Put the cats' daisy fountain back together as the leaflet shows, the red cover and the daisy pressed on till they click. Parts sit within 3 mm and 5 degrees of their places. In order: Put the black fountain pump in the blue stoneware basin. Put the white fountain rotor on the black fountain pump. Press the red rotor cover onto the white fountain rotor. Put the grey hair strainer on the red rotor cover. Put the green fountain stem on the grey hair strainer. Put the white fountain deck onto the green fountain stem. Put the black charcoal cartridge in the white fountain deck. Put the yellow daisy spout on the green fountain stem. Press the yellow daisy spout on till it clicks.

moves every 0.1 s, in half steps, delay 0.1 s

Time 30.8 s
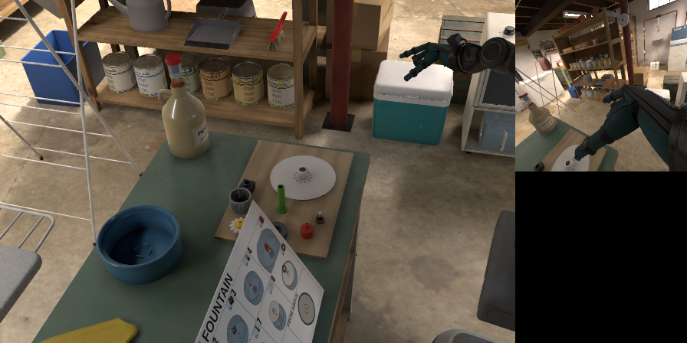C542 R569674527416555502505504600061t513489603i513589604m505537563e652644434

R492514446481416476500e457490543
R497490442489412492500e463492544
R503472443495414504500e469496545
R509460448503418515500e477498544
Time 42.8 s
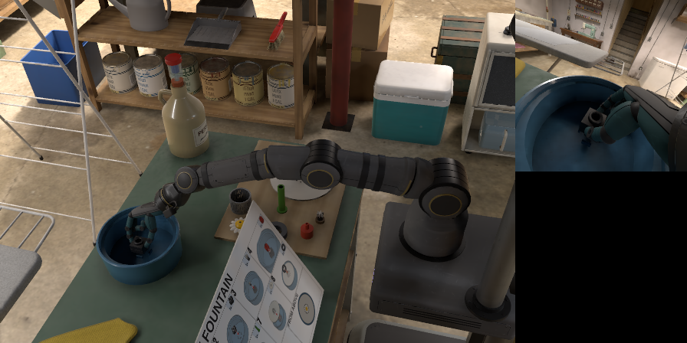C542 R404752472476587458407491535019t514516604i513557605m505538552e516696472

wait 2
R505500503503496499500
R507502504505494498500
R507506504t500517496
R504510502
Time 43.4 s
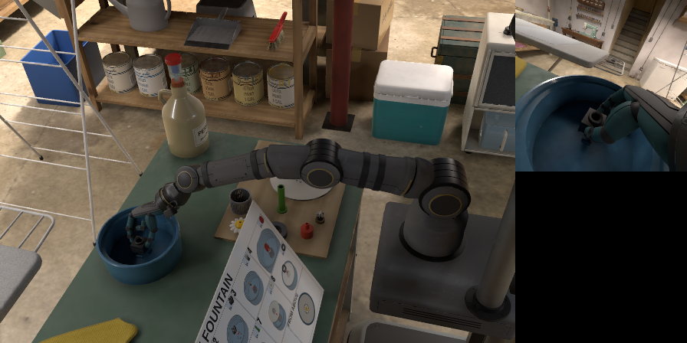C542 R405752473477588458406491533019t514516604i513557605m505538552e516695472

R502512501
R500512500
R500512500
R502512501
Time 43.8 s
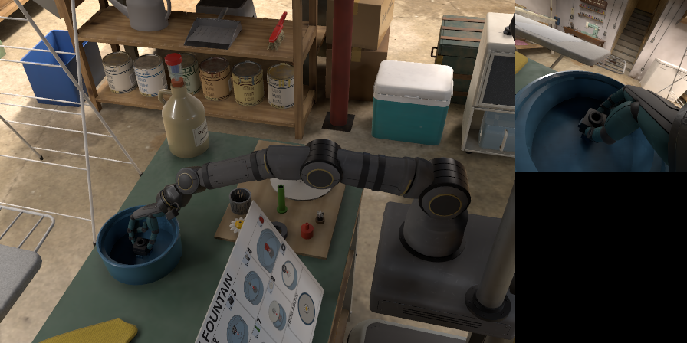C542 R405754473477588459406491532019t513516604i513557605m505538552e516696472

R501510503
R501506503
hold
hold
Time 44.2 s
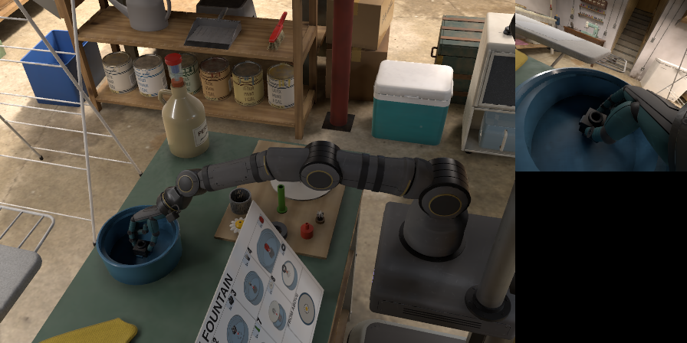C542 R405756473477588459406491532019t514516604i513557605m505538552e516697472

Rt500509499i500492498
R502498501t499500500i500499500
R502496501t500499500i500501500
R501492503t500498500i501501500
R503478506t500498500i500502500
R505458512t500497500i500502500
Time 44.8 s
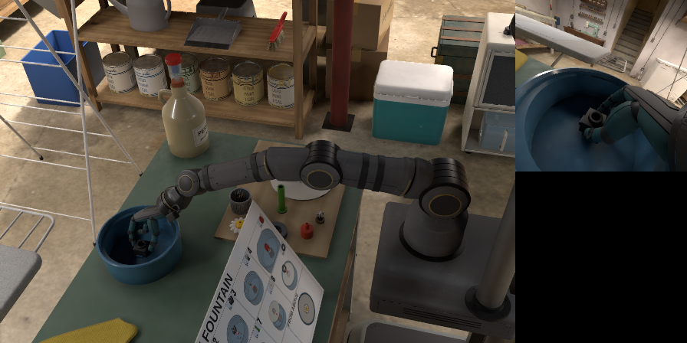C542 R406755473477588459406491532022t514514604i513559605m505538552e516696472

R506434510t500494500i500510500m500499504
R505414507t500496500i500508500m500498506
R504392502t499498500m500499507
R503376499499500502500m500500506
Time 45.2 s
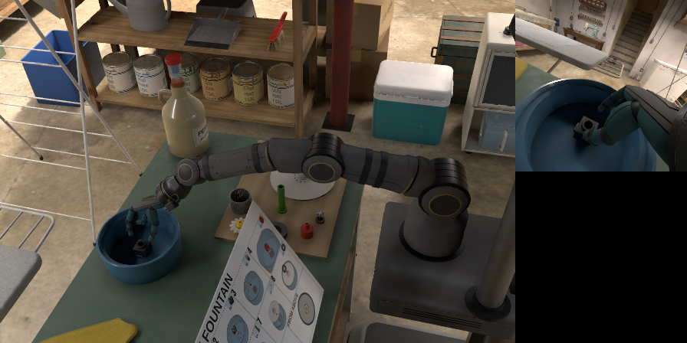C542 R406746474477588459406491532029t513510604i513566606m505537555e517691472

R499370493494502506500i499501500m500500504
R499374486489506512500t500501500m500500503
R499386477483510520500
R498394470477516526500
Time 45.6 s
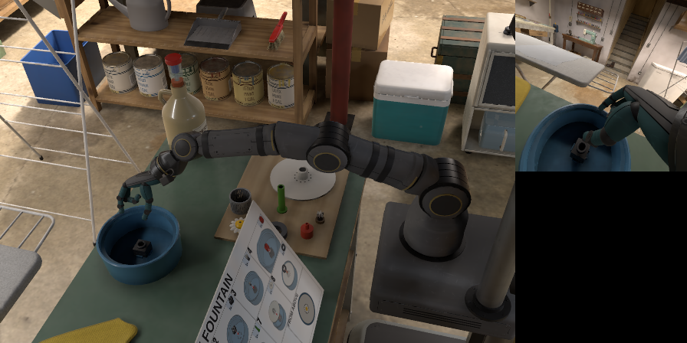C542 R406725473474587457407489534030t513509604i513568605m505536561e520682471

R503400470473520529500
R509404471472524528500
R522412475473528526500
R532420478474530523500
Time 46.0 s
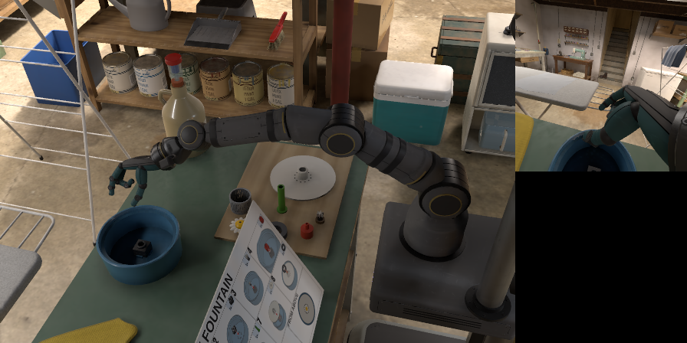C542 R405707468456574449413480546030t513510604i512568605m505536562e527670470

R547432484475534518500
R558444485477536513500
R574462489478540507500
R586476491482540500500
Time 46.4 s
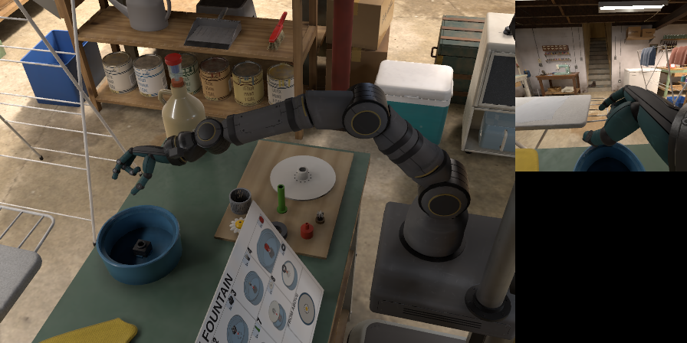C542 R413693464436559450429479567030t513510604i512568605m505536562e541655466

R602492500482542495500e589446427
R614504506485544490500
R625524512489542483500
R629540509492538477500
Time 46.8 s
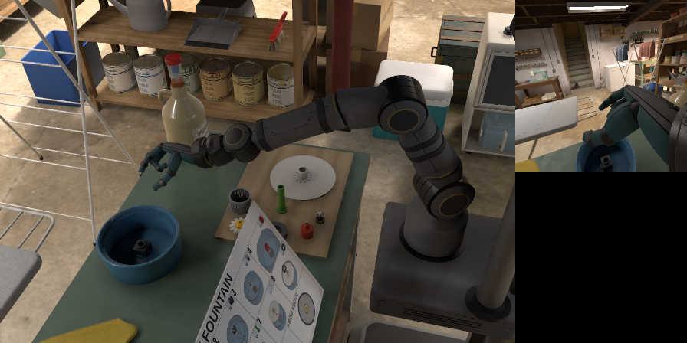C542 R427691463427555460445487582030t513510604i512568605m505536562e552648457

R627548508495534475500
R622550508498532474500
R612548510500528475500
R599544510501522478500
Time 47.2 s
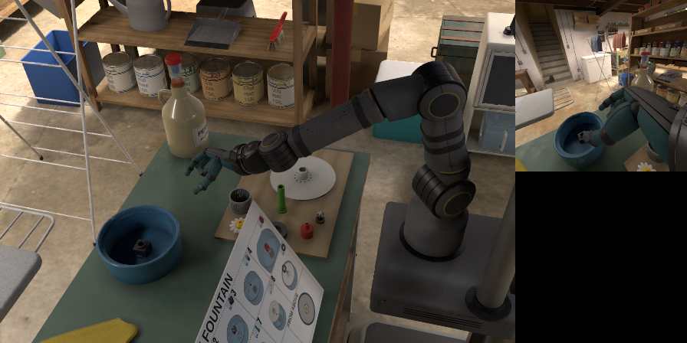C542 R452699466428565475465497594030t513510604i512568605m505536562e570642460

R579536508501516480500
R560528507501512485500
R534516504501508489500
hold
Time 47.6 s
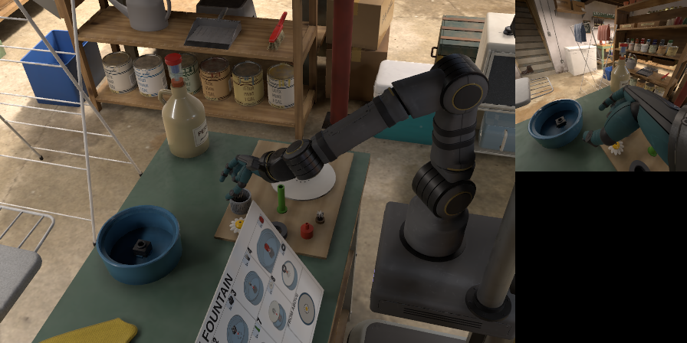C542 R465705467432571482474499596030t513510604i512568605m505536562e576642462

R502502501
R497500501498500499500
hold
hold
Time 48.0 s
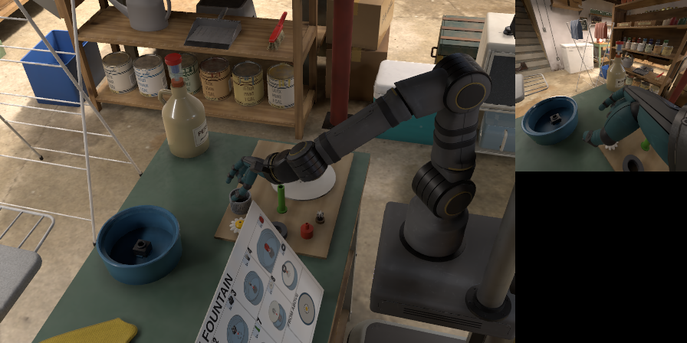C542 R467706467434573484475500597030t513510604i512568605m505536562e577642462

B500499500
B500491500
B500476500
B500460500
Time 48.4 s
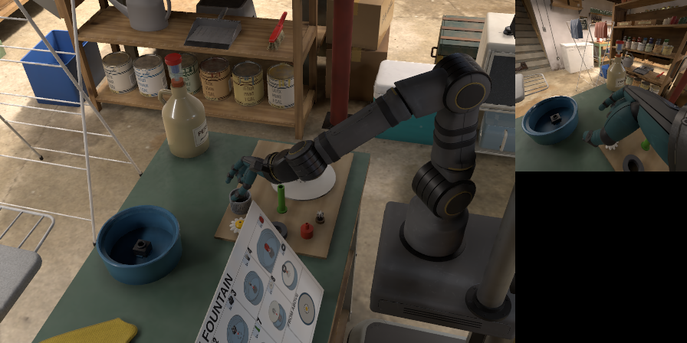C542 R467706468434573483475500597030t513510604i512568605m505536562e577642463

B500450500
B500449500
B500457500
B501471500
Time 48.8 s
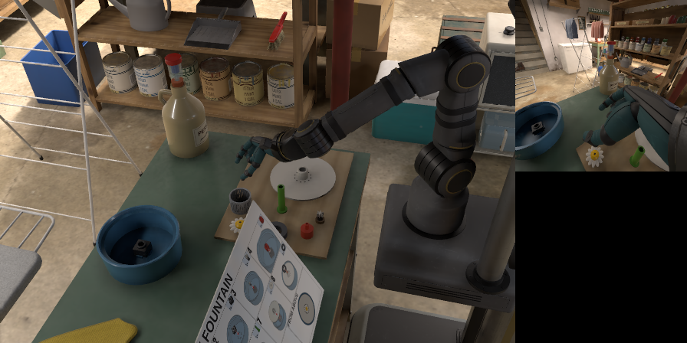C542 R472706486434573483475500597030t513510604i512568605m505536562e582642481

hold
hold
hold
hold
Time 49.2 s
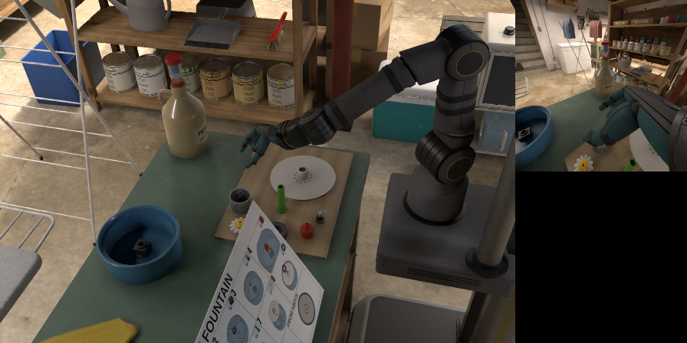C542 R474706493434573483475500597030t513510604i512568605m505536562e584642488

hold
R513508500500508500500t500501500i500499500
R530516495500516500500
R550528490500526500500
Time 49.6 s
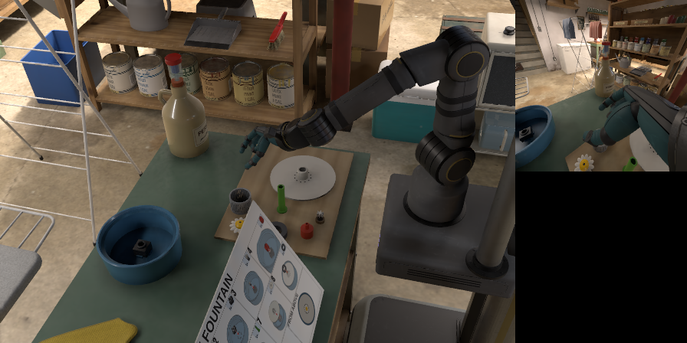C542 R474706493434573484476500597030t513510604i512568605m505536562e584642488

R565536489500534500500
R573542487500540500500
R575546486500542500500
R575548486500544500500
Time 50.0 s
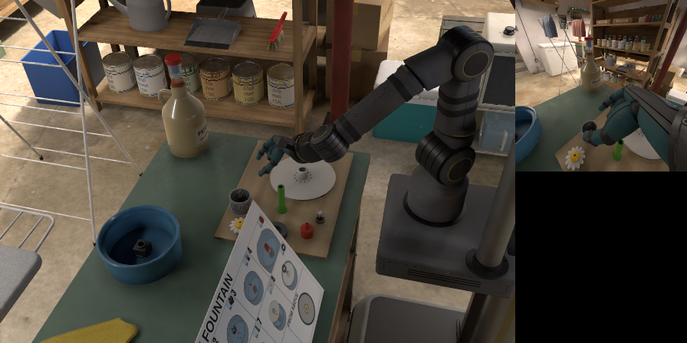C542 R486712491431573498497500600029t513511604i512568605m505536562e585642487

R575550486501544498500
R573550487499544497500
R573552487499544497500
R571554486498544499500
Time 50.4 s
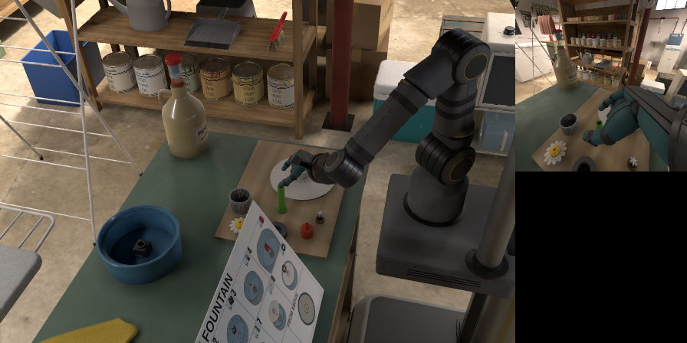C542 R497720489432572513519500598029t513511604i512568605m505536562e583642485

R571556486500544500500
R568558486501544498500
R567558488499544497500
R563560488499544497500
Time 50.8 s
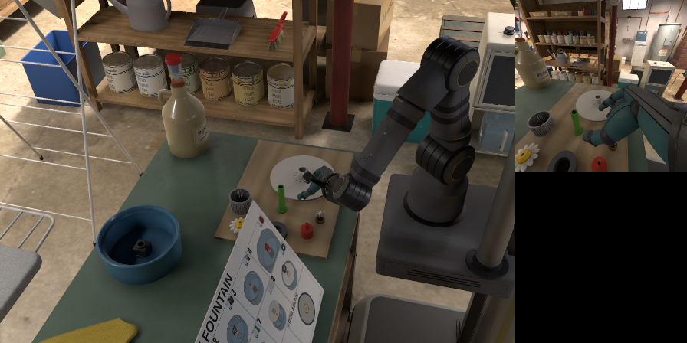C542 R510729487438572530543500590029t513511604i512568605m505536562e576643480

R560560489498542499500
R549558490500538500500
R537554495500534500500
R518546500498526499500
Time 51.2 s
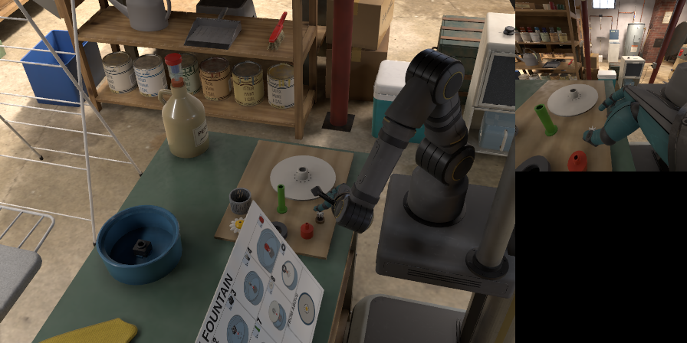C542 R521740485448572545566500575029t513511604i512568605m505536562e566647472

R504538505498518499500
R497524505
hold
hold
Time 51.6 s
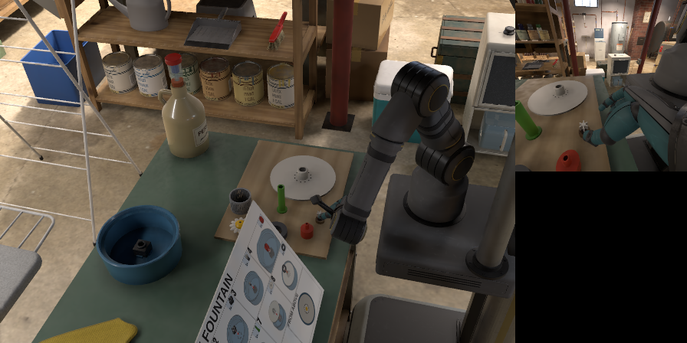C542 R523746485453573550573500568029t513511604i512568605m505536562e561650470

hold
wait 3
R493514512501502498500t500505500i501495500
R485528524501504498500
R478536529i500495500
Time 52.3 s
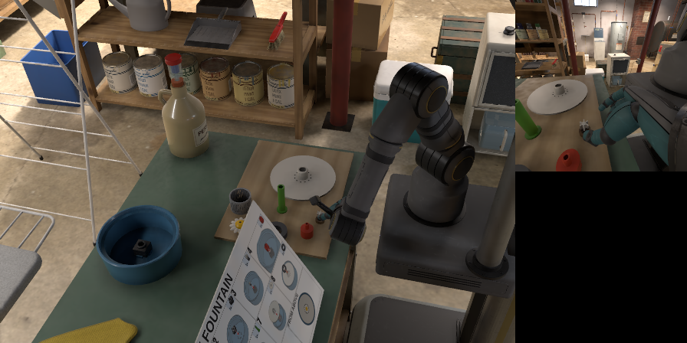C542 R522747486453573550573500568028t513511604i512567605m505536562e560650470

R478536529t500504500i500495500
R485524519t500504500i500495500
Rt500504500i500494500
Rt500504500i500494500
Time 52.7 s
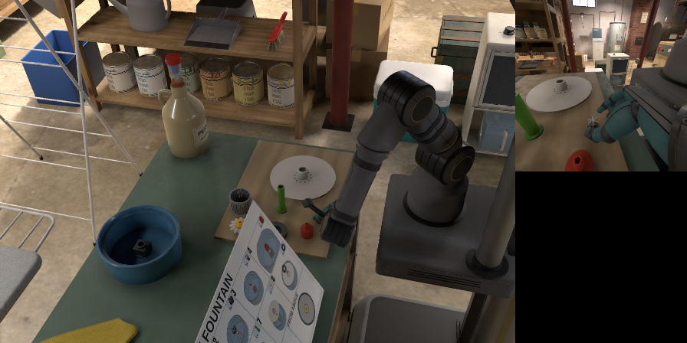C542 R519753490455573551575499567018t513517604i513559606m505536562e554654468

Rt500504500i500494500
Rt500504500i500494500
Rt499504500i500494500
Rt499505500i500494500
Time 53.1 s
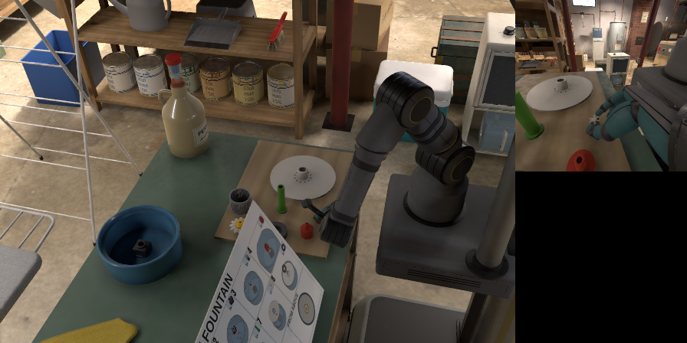C542 R519753490454573551574500567010t513521605i513553606m505536562e555654468

Rt500505500i501494500
Rt500505500i501494500
Rt500502499i500496498
Rt500506498i501492497m500500499
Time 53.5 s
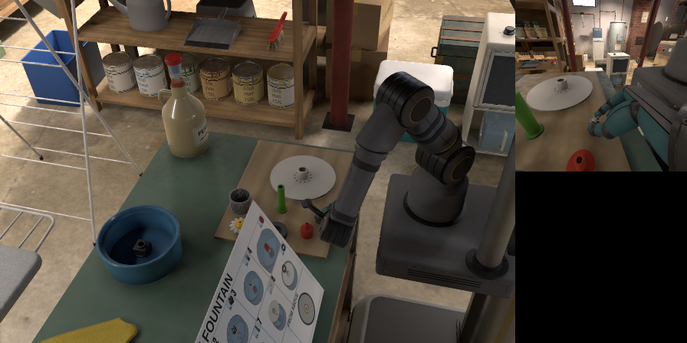C542 R519753490454573551574500567006t513524605i513549606m505536562e555653468

Rt501511496i502489495m500500497
Rt501512496
R499496502t502512497i502489496m500500497
R499478502m500500497
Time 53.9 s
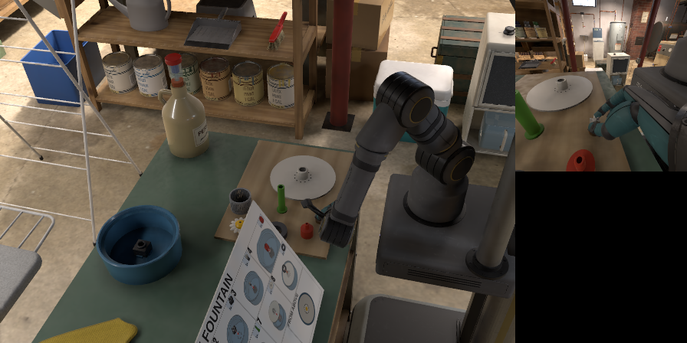C542 R519753490454573551574500567004t512525604i514547605m505537560e555654468

R498456504500498500500
R491430504500488500500t501511497m500500497
R479414505498478499500
R452408509500466500500
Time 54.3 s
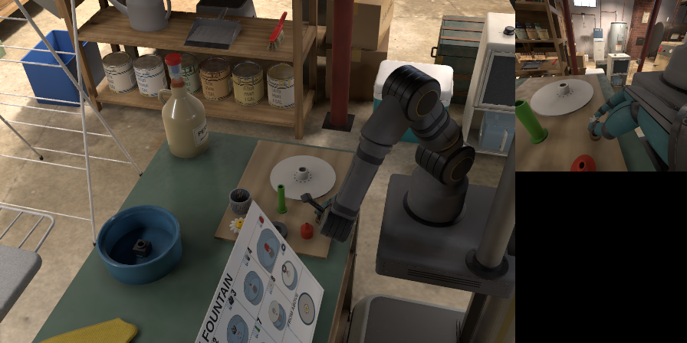C542 R518747490453573550573500568004t513526604i514547605m506537557e559650471

R426410511500462500500m500500498
R402420514500460500500
R390428512500460500500
R382438512500460500500m500501498
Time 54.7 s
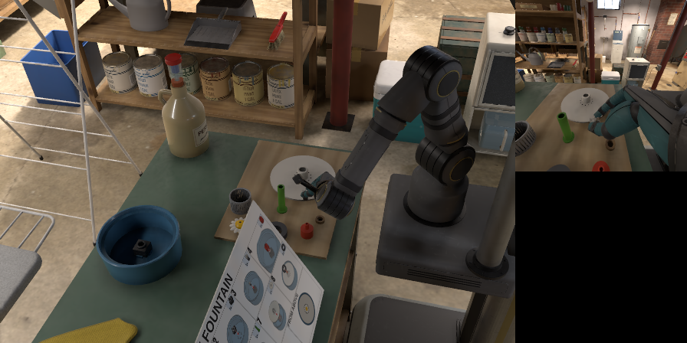C542 R507732491445574539557500582004t513526604i514547605m506537555e569645477

R379446511499460502500
R375454509499460502500
R373460505499458502500
R370468501499458502500
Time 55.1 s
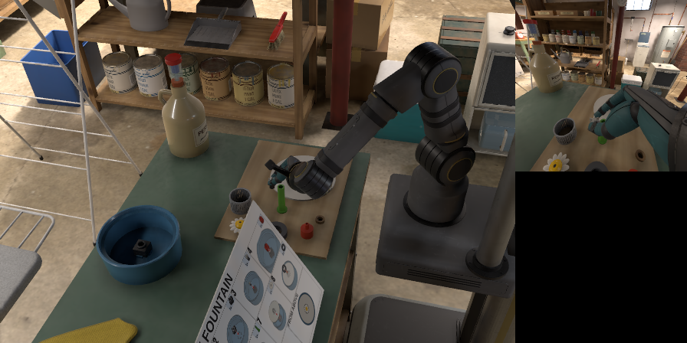C542 R487722492437574525537500593004t513526604i514547605m506538553e568645479

R369478499499458502500
R368490493499456502500e447524490
R368500489499456502500
R368512480499456502500
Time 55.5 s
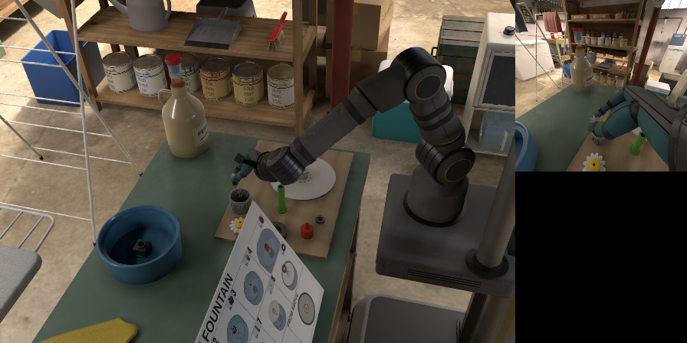C542 R464718491433574509514501599004t513526604i514547605m506538553e561648479

R370524476499456502500
R375536470499458502500
R379546468499458502500
R384554463499460502500
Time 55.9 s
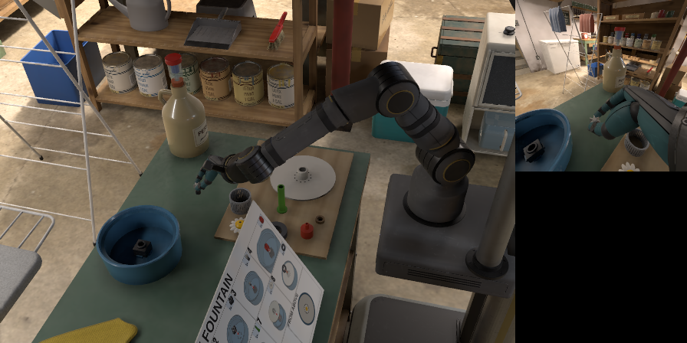C542 R442721487433574492488501599004t513526604i514547605m506538553e549655478

R385560461497460501500
R387564461497460501500
R389566462497460501500
R399564464496464503500
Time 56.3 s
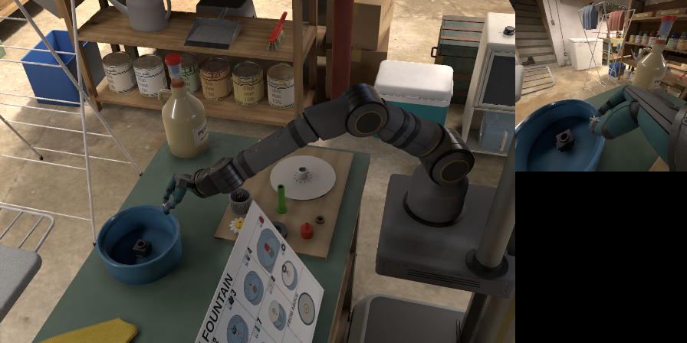C542 R420731479438575475463501593004t513526604i514547605m506538553e532673480

R414562470496468503500
R444558482496474503500t502511497
R470554493499482502500
R489536499499490502500
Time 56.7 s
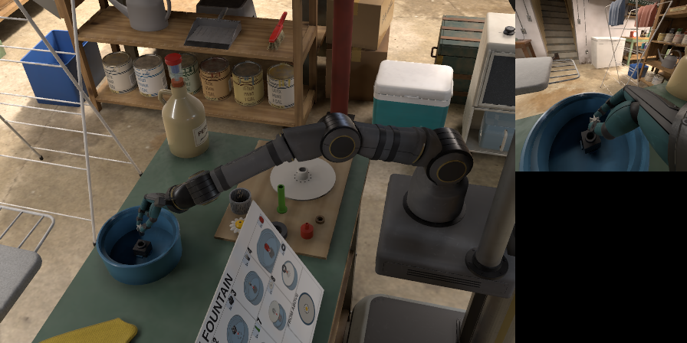C542 R407740474443574464448502585004t513526604i514547605m506538553e525688483

hold
R500504500
R502502501
hold
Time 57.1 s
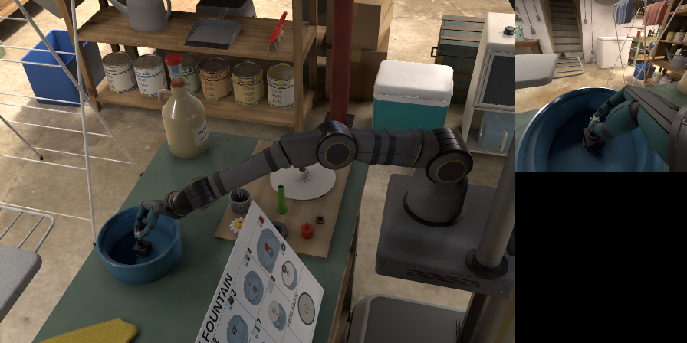C542 R406745473445574462444501583004t513525604i514547605m506538553e523692483

hold
hold
R500500500
R502500496505500498500
R502504496
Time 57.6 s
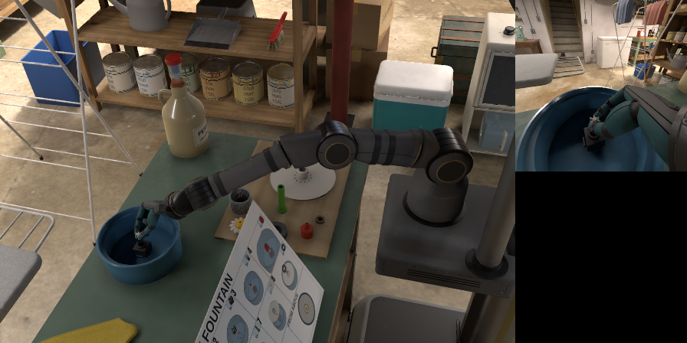C542 R406745473444574461444501583004t513525604i514547605m506538553e523692483

R502506496
R502510501
R502510501
R501512503
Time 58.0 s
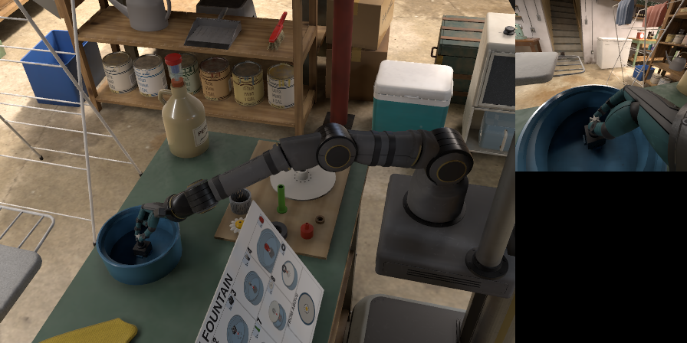C542 R406747473445575463444500583004t513525604i514547605m506538553e523693482

R500512500
R499512502
R502510501
R502510501
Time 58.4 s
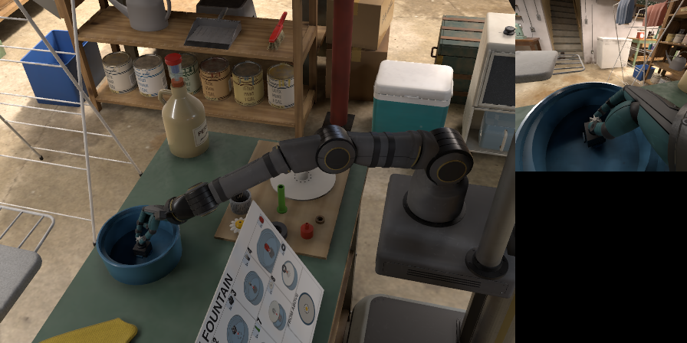C542 R406749473445575463444500583004t513525604i514547605m506538553e523694482

R502510501
R500510500
hold
hold
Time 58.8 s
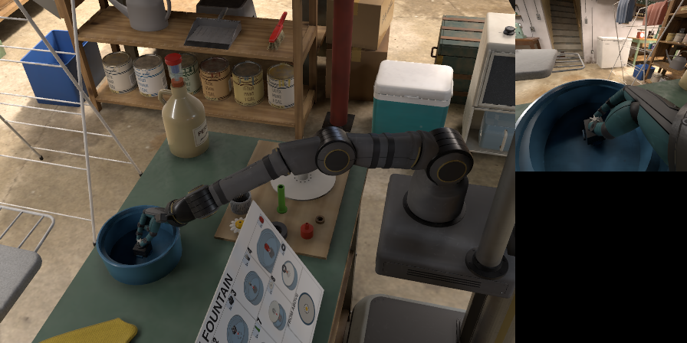C542 R406751473445575463444500583004t513525604i514547605m506538553e523695482

R501500503
hold
hold
hold
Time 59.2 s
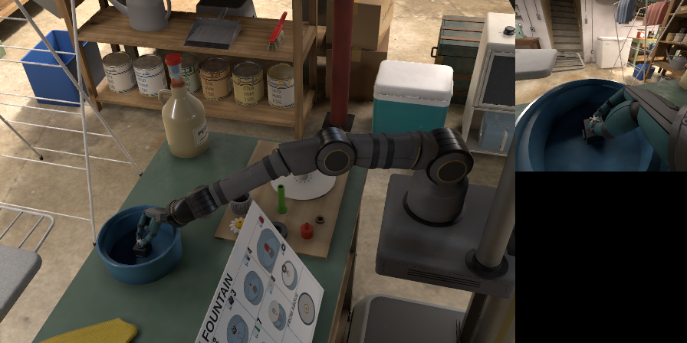C542 R406751473445575463444500583004t513525604i514547605m506538553e523696482

Rt501506499i501495499
R500498500t499500500i500500501
Rt500499500i500501500
R502494501t500498500i500501499
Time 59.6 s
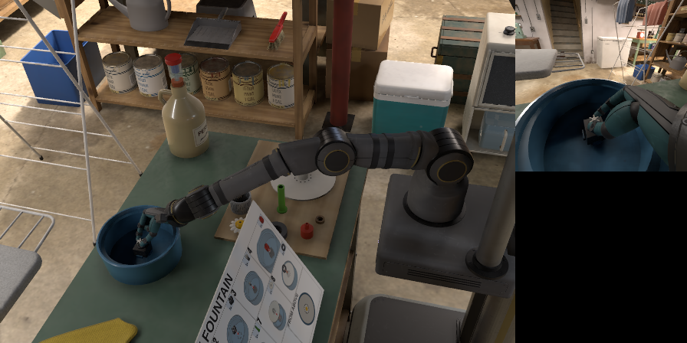C542 R406751473445575463444500583006t514525605i514548607m506538553e523696482

R508480506t500498500i500502499
R517464511t500497500
R527446517502506501500t500491500i499512500m500499504
R539440521500514500500t500487500i499516500m500499503e529418488
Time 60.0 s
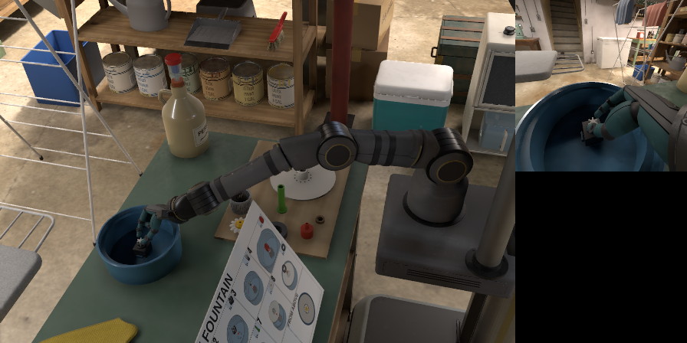C542 R408747474445575463444500583009t513522605i514550605m506538553e523692483

R563442531500522500500t499484500i499520500m500499507
R588450544500528500500t500485500i500517500
R606456556500532500500t500491500m500500505
R615462561500534500500t500497500m500500503
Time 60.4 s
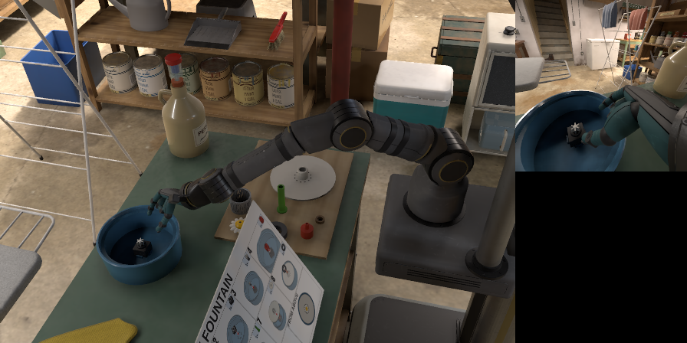C542 R421737480439575472457499590038t513504605i513573606m506536560e533671479

R616466559500534500500
R618470556500534500500
R620474548500534500500
R623478541500534500500
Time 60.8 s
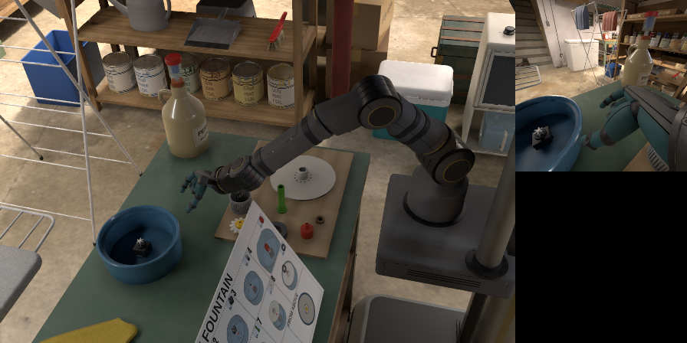C542 R441732490434574484476499597039t513504605i513575606m506536562e546657477

R625482528500536500500
R627486520501536498500
R630492508501536498500
R629496496501536498500
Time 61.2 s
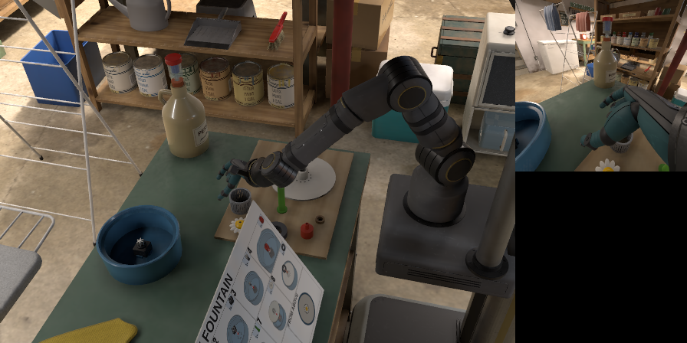C542 R459729495432573496494499600039t513504605i513575606m506536562e556651477

R627504482500536500500
R625508469500536500500
R622514458500536500500
R619518450501534498500
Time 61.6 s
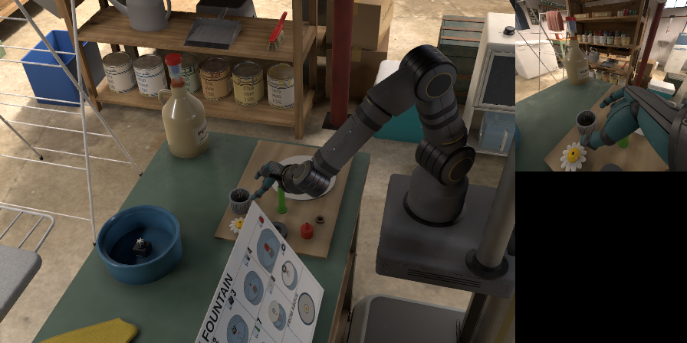C542 R481729492432573510514500599039t513504605i513575606m506536562e566646478

R616524444501534498500
R614526443501534498500
R612534442500534500500
R606542445500534500500
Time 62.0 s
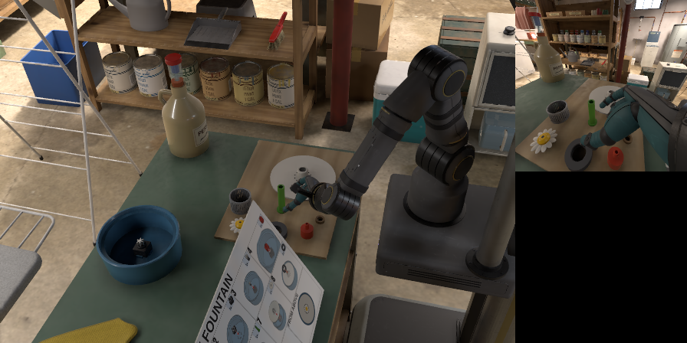C542 R501733483435573523534500594039t513504605i513575606m506536562e570645476

R582558457500532500500e472520447
R553568472501530498500
R523568487501524498500
R506558497500516500500
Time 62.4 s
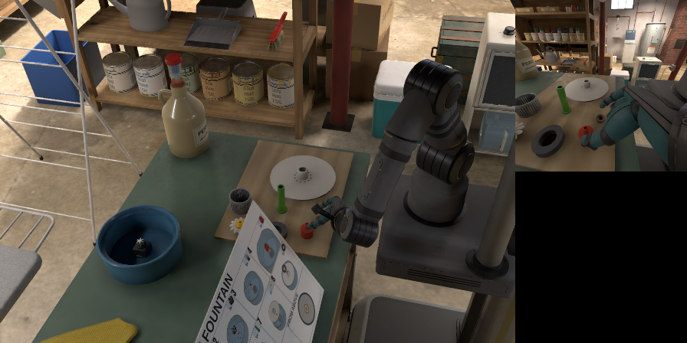C542 R515744476441572536552499586039t513504605i513575606m506536562e565649466

R499536502498508499500
hold
R499504502
hold
